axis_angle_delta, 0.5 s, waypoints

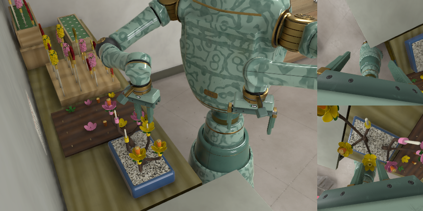R 424 -100 238, -1 1 -100, 17 -98 -1, 33. L 294 222 261, 0 0 -100, 41 -91 0, 110. Base. Camera 1011 473 949, -59 -51 -63, -62 79 -6

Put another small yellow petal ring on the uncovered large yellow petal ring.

right position: -0.4 0.1 -1.7; gripper: 3.1
left position: 0.0 0.0 0.0
base: 0.0 0.0 0.0
